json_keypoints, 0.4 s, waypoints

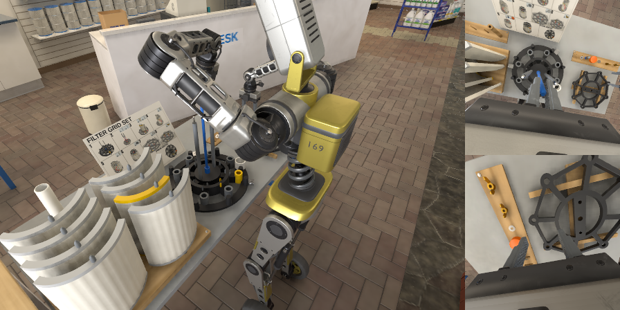R 486 -436 122, 0 0 -100, -100 -1 0, 60. L 422 23 431, 31 0 -95, 1 -100 0, 11. Base. Camera -227 696 887, 46 -62 -63, -81 -59 0
{"right": {"points": [486.4, -436.5, 241.6, 526.2, -436.1, 121.5, 446.1, -436.6, 121.7]}, "left": {"points": [384.8, 22.3, 545.0, 422.3, 7.3, 430.9, 422.0, 38.4, 430.9]}, "base": [0.0, 0.0, 0.000]}

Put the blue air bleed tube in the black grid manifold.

{"right": {"points": [486.3, -436.6, 241.7, 526.1, -436.3, 121.7, 445.9, -436.7, 121.8]}, "left": {"points": [384.4, 22.2, 536.0, 421.9, 12.5, 422.0, 421.8, 32.8, 422.0]}, "base": [-0.1, 0.0, 0.000]}
